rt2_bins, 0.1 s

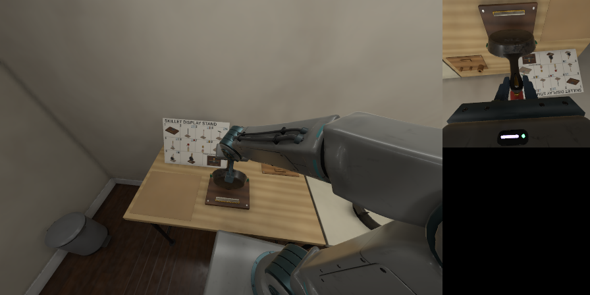R 390 216 337, 49 12 -86, -15 99 5, 28. Base. Camera 3 168 792, 68 15 -71, 22 -98 0

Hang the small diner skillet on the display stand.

0 132 128 128 128 128 128 254 128 128 128
